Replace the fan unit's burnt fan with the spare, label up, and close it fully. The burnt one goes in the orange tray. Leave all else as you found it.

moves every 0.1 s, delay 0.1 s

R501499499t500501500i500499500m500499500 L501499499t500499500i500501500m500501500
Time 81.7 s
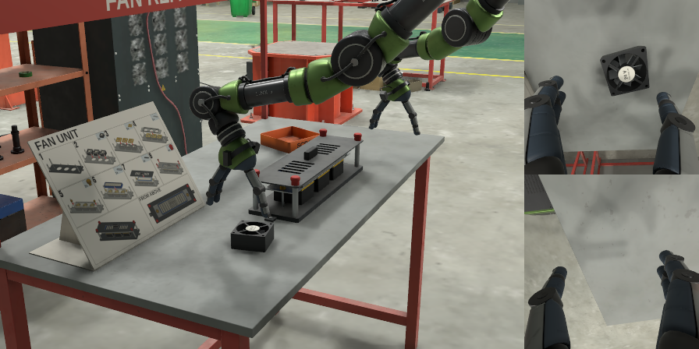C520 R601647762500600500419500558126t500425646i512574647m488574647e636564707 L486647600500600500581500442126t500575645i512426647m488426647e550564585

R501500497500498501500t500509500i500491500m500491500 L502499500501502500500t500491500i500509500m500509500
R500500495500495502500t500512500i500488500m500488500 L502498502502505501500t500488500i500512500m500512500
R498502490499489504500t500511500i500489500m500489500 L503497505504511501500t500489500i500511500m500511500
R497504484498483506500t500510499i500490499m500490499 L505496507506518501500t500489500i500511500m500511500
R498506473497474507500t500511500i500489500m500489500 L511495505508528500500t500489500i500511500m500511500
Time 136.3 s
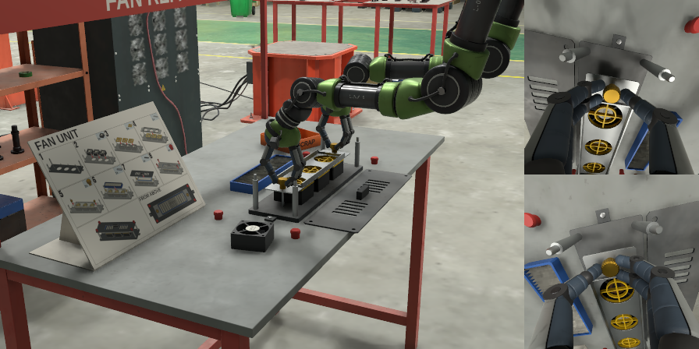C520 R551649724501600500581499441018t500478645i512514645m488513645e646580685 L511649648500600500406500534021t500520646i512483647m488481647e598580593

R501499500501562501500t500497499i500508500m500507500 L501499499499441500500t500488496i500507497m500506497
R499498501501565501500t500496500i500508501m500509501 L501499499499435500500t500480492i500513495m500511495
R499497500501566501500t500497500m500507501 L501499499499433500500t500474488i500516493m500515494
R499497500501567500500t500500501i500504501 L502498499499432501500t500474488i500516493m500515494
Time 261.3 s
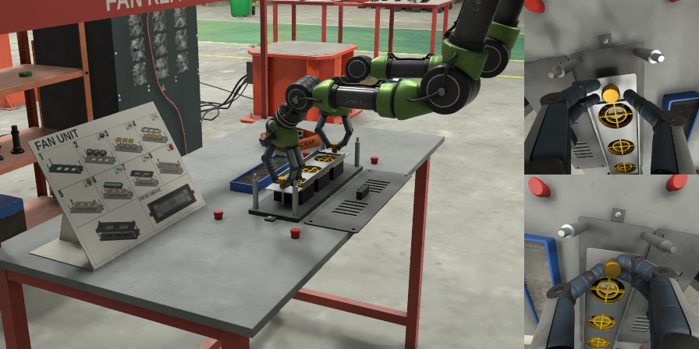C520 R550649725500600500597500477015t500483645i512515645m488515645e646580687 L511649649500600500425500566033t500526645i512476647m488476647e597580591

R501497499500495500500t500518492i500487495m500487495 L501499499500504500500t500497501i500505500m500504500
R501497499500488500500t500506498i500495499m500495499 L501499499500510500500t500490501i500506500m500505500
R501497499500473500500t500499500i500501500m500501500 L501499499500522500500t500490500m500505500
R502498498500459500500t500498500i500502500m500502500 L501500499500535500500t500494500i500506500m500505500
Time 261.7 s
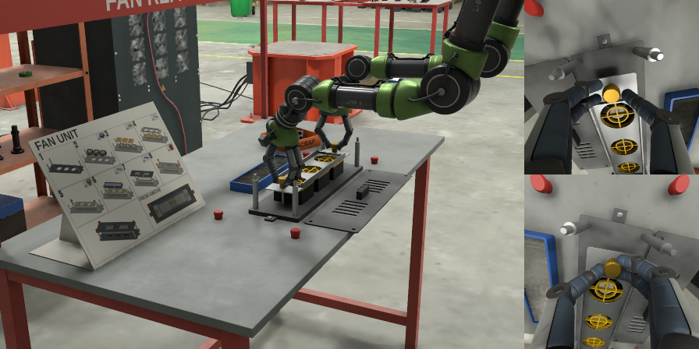C520 R550649725500600500599500484016t500482645i512516646m488516646e646580687 L511649648500600500429500571024t500521646i512480647m488479647e597580591

R501498498500446500500t500497500i500503500m500503500 L501500499500549500500t500499499i500505500m500505500
R501499498500439501500t500497500i500503500m500504500 L502500500500559500500t500495498i500502499m500502499
R501499499499435501500t500495499i500505500m500506500 L502500500501565500500t500488496i500505498m500505498
R501499499499433501500t500496500i500505500 L502499500501568499500t500483493i500508496m500508496
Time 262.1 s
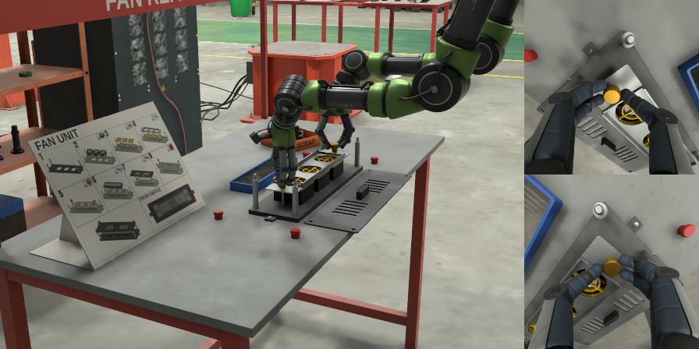C520 R551649724501600501590499543024t500479645i512519646m488519646e643579691 L511649648499600499477501597019t500520646i512484647m488483646e593579592

R501499500499433500500m500504501 L503499499501568499500t500479491i500512495m500512495
R501499499499433500500i500503501 L503499498501568499500m500512495
R502498498499434500500 L503498498500568499500t500480491i500513495m500513495
R502498498499434499500t500499500m500501500 L503498497500568499500t500479490m500514494
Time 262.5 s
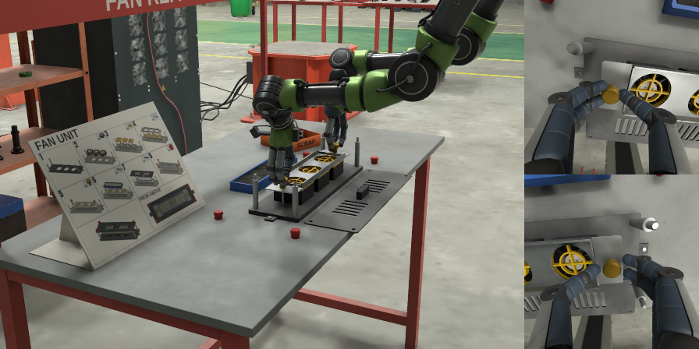C520 R550649725500600501535499593032t500475645i512524646m488524647e632574698 L511649649499600500551501586015t500517645i512486646m488484646e581575596

R503498498500434499500 L502498497499568499500t500478490i500514494
R502498499500434499500 L502498497499568499500m500515494
R503499499500434499500 L502498497499568499500
R502498499500434499500 L501498497499568499500t500478490
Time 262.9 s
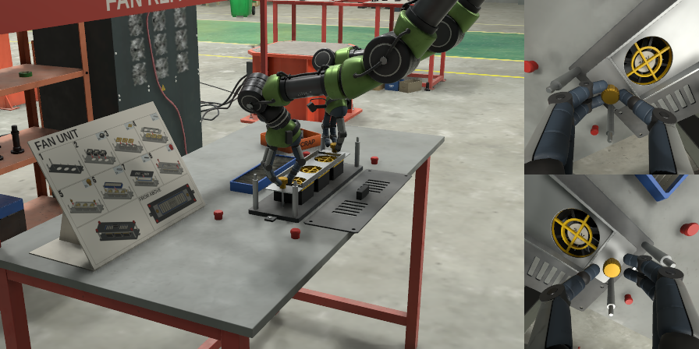C520 R551649725499600500462499592033t500474645i512525647m488525646e620566703 L511649649499600501597501525015t500517645i512486645m488484645e569566604

R502498499500433499500 L501498497499567499500
R502498498500433499500 L501498497499567500500
R502499499501434499500 L501498497499568500500
R502498499501434499500 L500498497499568501500
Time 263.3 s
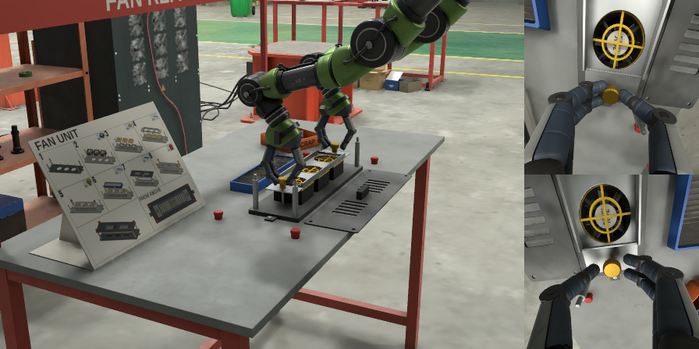C520 R551649725499600499408499540033t500474645i512525647m488525646e610560702 L512649648500600502587501451015t500517645i512486645m488484645e564560612

R502498499501434499500 L500498497499568501500
R502498499501434499500 L500498498499568501500
R501499499501434500500 L500498498499568501500
R501499499501433500500 L500498498499567501500
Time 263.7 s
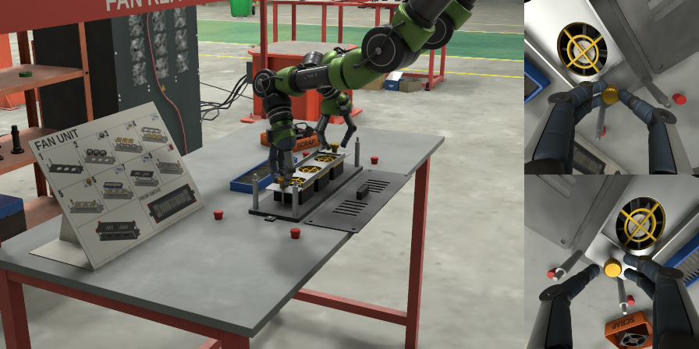C520 R551649725500600499406499466033t500474645i512525647m488525646e612563696 L511649648500600502527501404015t500517645i512486645m488484645e570563614

R501499500501433500500 L500498499499567501500
R501499500501433500500 L500498499499567501500
R501499500501434500500 L500498500499568501500
R500500500501434501500 L500498500500568501500
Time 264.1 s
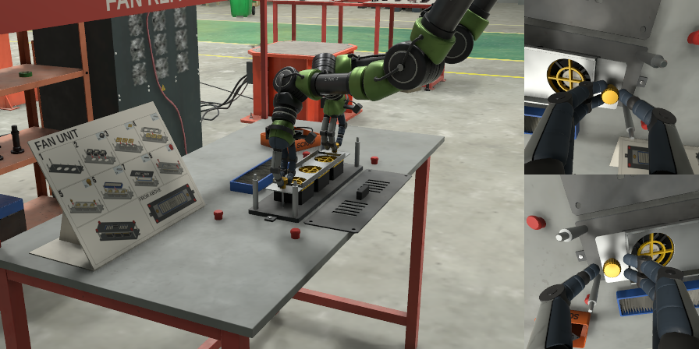C520 R551649725501600499456499410033t500474645i512525647m488525646e623571689 L511649648501600501452501412015t500516645i512485645m488484646e582571609

R501500500501434501500 L500498500500567501500
R501500500500434501500 L501498500500567501500
R501499500500434501500 L501498500501567502500
R500499500500435502500 L502498500501566502500
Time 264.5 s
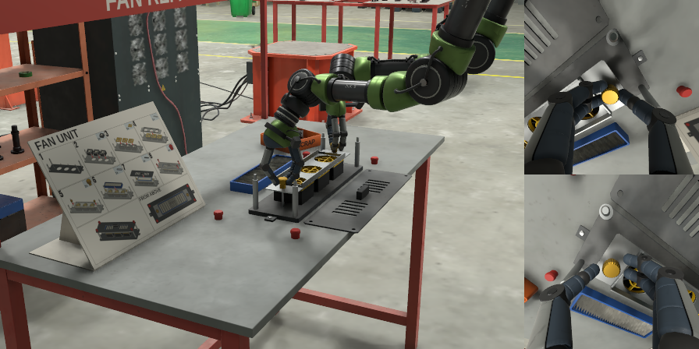C520 R551649725502600499529499404033t500474645i512525647m488525646e636577686 L511649648502600500404501471015t500516645i512486645m488484646e592578600

R500498500500442503500 L502498500501559502500
R500498500500453503500 L502498500501548501500
R500498500500470502500 L502498500501531501500
hold
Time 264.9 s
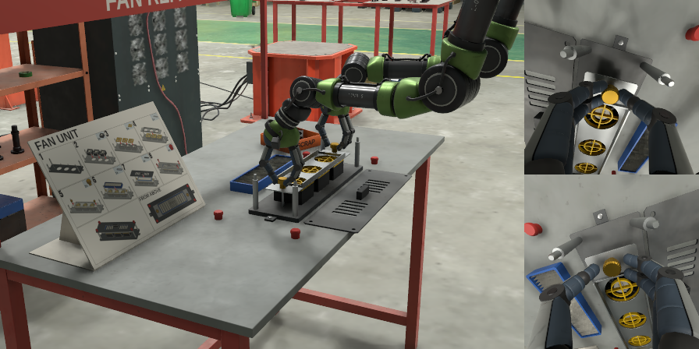C520 R550649725501600500581499441033t500474645i512525647m488525646e645580685 L511649648500600500406500535015t500516645i512486645m488484646e597580593

hold
hold
hold
hold
R501499500500504501500t500508500i500495500m500492500 L502498499500495500500t500489496i500507497m500508497
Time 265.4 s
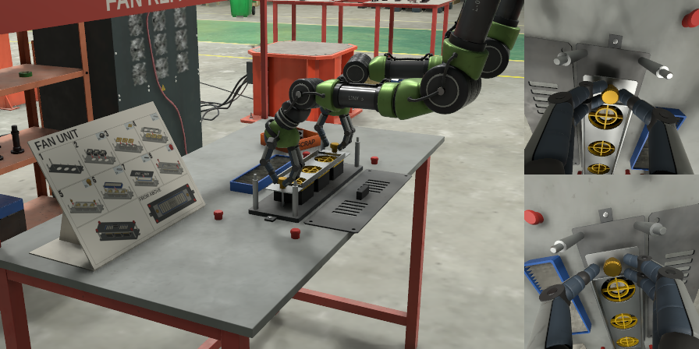C520 R550649725500600500585500447033t500474645i512525647m488525646e646580686 L511649648500600500410500543015t500516645i512486645m488484646e598580592

R501499500500509501500t500510500m500490500 L502498499500488500500t500499500i500501500m500501500
R502499499500522500500t500506500i500494500m500495500 L502498499500473500500t500501500i500498500m500499500
R502500499500535500500t500504500i500494500m500495500 L502498499500458500500t500502500i500497500m500497500
R502500500500549499500t500499500i500494500 L501499499500445500500t500503499i500496500m500496500
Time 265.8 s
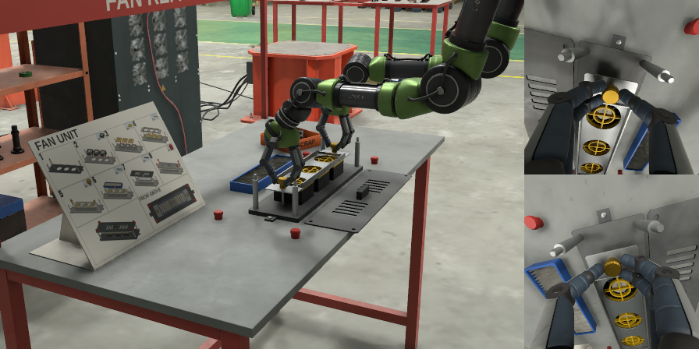C520 R550649725500600500580500440021t500481645i512520647m488518647e646580685 L511649648500600500405500532018t500519646i512485646m488483646e598580593

R502500500500559500500t500506498i500497499m500496499 L501499499500438500500t500505499i500493500m500494500
R502499500501565500500t500516494i500491496m500490496 L500499499500435500500t500506500
R501499500501567500500t500525488i500486493m500484492 L500499499499434500500i500495501
R501498500501567499500t500524489i500486494m500484493 L500499499499433500500t500502501i500497501m500498501
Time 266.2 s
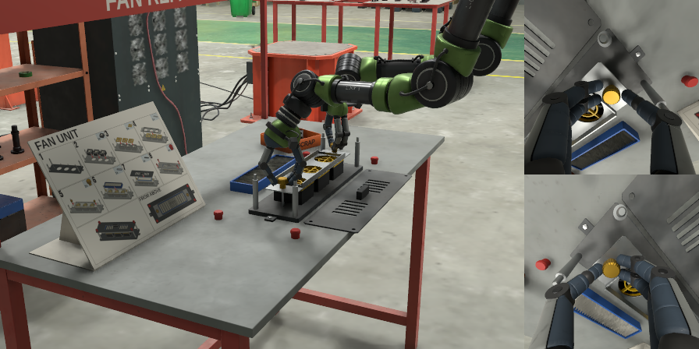C520 R551649725500600499530499405017t500481645i512515646m488515646e639578686 L511649648501600501406501467028t500524645i512479646m488478646e593578599

R501498499501567499500 L501498499499433500500
R501498499501567499500t500523490i500485494m500482493 L502498499499433500500
R501498499500567500500t500523489 L502498499499433499500i500499500
R501498499500567500500 L502499498499433499500
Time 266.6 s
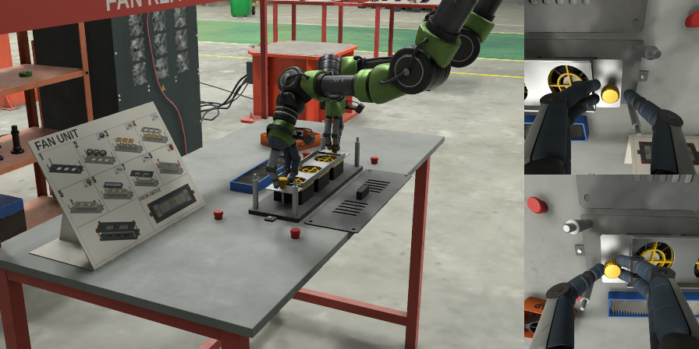C520 R551649725500600500456500410015t500483645i512515645m488515646e625572688 L511649648499600501455501411033t500526646i512476647m488476647e583572608

R501498499500567499500 L502499498500433499500
R501497499500567499500 L502498499500434499500
R501497499499568499500 L502498499500434499500
R501498499499568500500 L502498499500433498500
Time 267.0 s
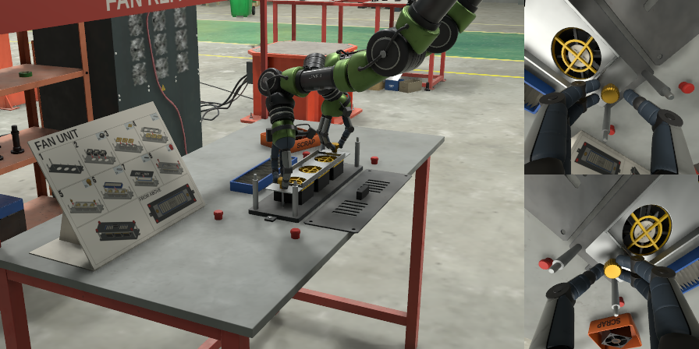C520 R551649725500600501406500466015t500483644i512515645m488515646e613564694 L511649648499600501529501404033t500526646i512476647m488476647e572564614

R501498499499568500500 L503498499500433498500
R501498499499567500500 L503498499501433499500
R501498499499567500500 L503498500501433499500
R501498499499568501500 L502499499501433499500
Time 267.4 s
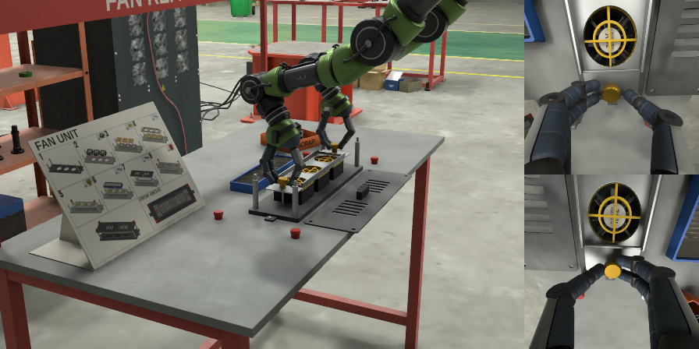C520 R551649724500600501409500541015t500483644i512515645m488515646e609559701 L511649648499600500587501451033t500526646i512476647m488476647e564559613

R501498499499568501500 L502498500501433499500
R501498499499568501500 L502499500501433500500
R501498499499568501500 L502498500501433500500
R501498499499568502500 L502499500501434500500
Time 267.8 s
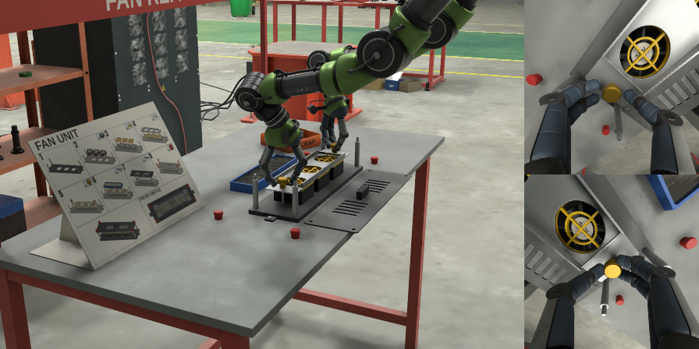C520 R551649724501600501463499593015t500483644i512515645m488515646e617565703 L511649648499600499597501526033t500526646i512475647m488476647e568565605

R501498499499568502500 L501499500501434500500
R501498499499568502500 L501499500501433500500
R501498499499568502500 L501499499501433500500
R501498499500568502500 L501499499501433501500
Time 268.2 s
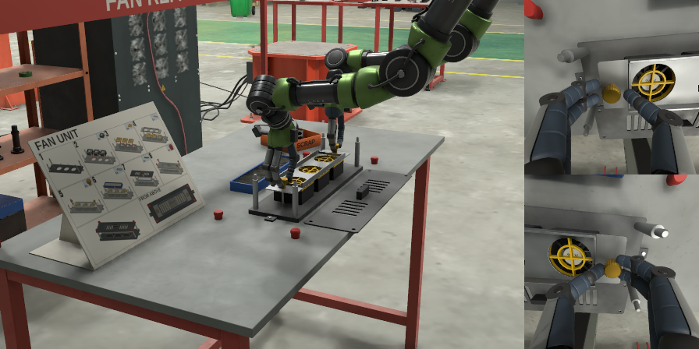C520 R550649725501600501538499592015t500483644i512515645m488515646e630573699 L511649648500600499552501585033t500526646i512475647m488476647e578573598

R501498499500568502500 L501499499501433501500
R501498499500568502500 L501498500501433501500
R502498499500566502500 L501498500501435501500
R501498499501559502500 L500498500501443502500
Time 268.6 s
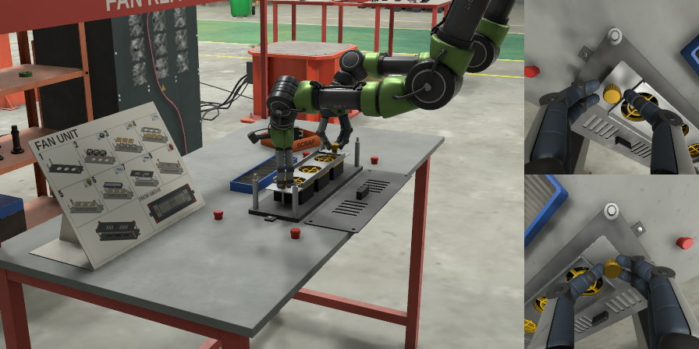C520 R550649725502600500592498539015t500483644i512515645m488515646e641578691 L511649648502600499478501598033t500526646i512475647m488476647e591579593

R501498499501548502500 L500499500500453502500
R501498499501531502500 L500498500500469502500
R501498499501516502500t500522490 L501499500
hold
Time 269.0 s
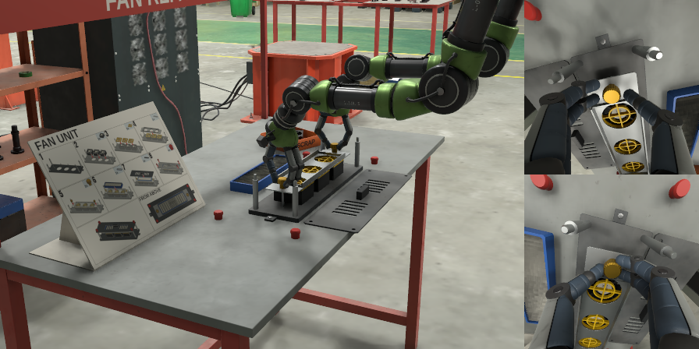C520 R550649725501600499598499482015t500483644i512514645m488515646e646580687 L511649648501600500428500570033t500526646i512475647m488476647e597580592

hold
hold
hold
R501497498500495501500t500512496i500493498m500491497 L501499499500504500500t500494500i500508500m500506500
R501497498500488501500t500501500i500499500m500499500 L501499499500510500500i500510500
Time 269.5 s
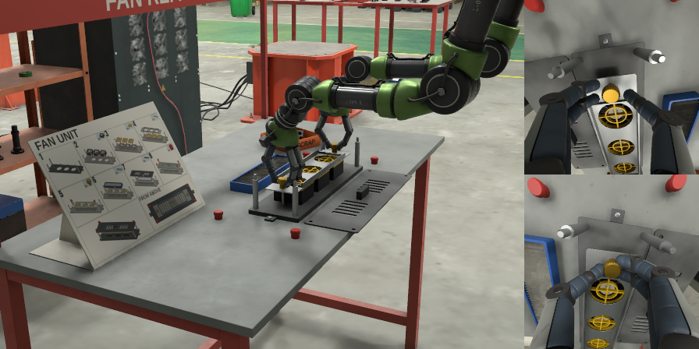C520 R550649725501600500597499477015t500483645i512514645m488515646e646580687 L511649649500600500425500566033t500526646i512475647m488476647e597580592

R501497498500473501500t500499500i500501500m500502500 L501499499500523500500t500494500i500505500m500506500
R501498498500458501500t500498500i500503500m500503500 L501499499500536500500t500494500i500505500m500506500
R500498498500445501500t500498499i500504500m500504500 L501499499500549500500t500494498i500504499m500504499
R500499499500438501500t500496499i500507500m500507500 L502500499500559500500t500484494i500511496m500511496
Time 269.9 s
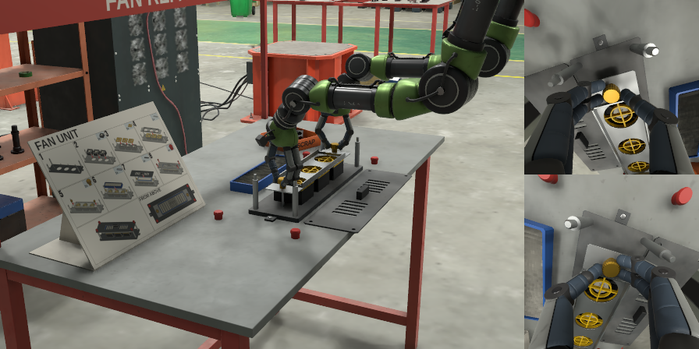C520 R551649725501600500600499501020t500479646i512516646m488516646e645580688 L511649648500600500440500580021t500520646i512483647m488482647e596580592

R499498500499435501500t500495499i500507500m500507500 L502500500501565500500t500476488i500517493m500516493
R499498500499434501500t500496500 L502500500501567500500t500478490i500514494m500513494
R500497499499434501500t500499501 L503499499501568499500m500513495
R500498499499434501500t500500501i500501501 L503499498501568499500i500514495m500514495
